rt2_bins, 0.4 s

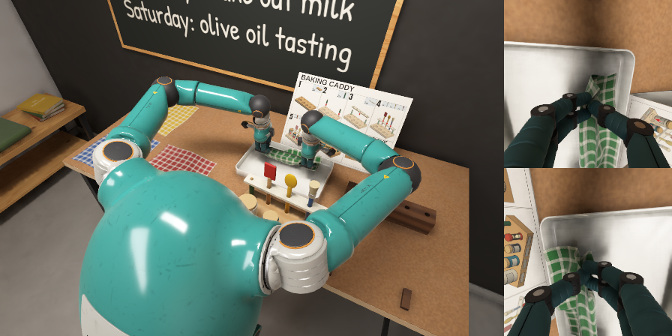R 574 -91 66, 26 0 -96, -96 -5 -26, 0, tips 0 -6 144, 12 1 145, -12 2 146. L 568 88 65, 26 0 -96, 96 3 26, 0, tips 0 9 145, 12 -4 146, -12 -3 146. Base. Camera -202 -295 828, 61 35 -71, 50 -87 0

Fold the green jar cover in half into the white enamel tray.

0 109 128 119 128 138 127 255 128 128 128 128 128 128 128 128 128 109 128 119 127 138 128 255 128 128 128 128 128 128 128 128 128 128 128 128
